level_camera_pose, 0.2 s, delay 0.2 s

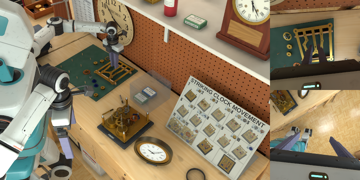R -222 787 582, 0 100 0, 10 0 -100, 128. L -139 1137 1372, -1 100 0, 73 0 -68, 20. Base. Camera 1199, -1 70 71, 100 1 0
R444697395500600500510500400128 L465784593499600500573500432020 B500500500

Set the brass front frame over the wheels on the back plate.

L465786593500600500573500432020
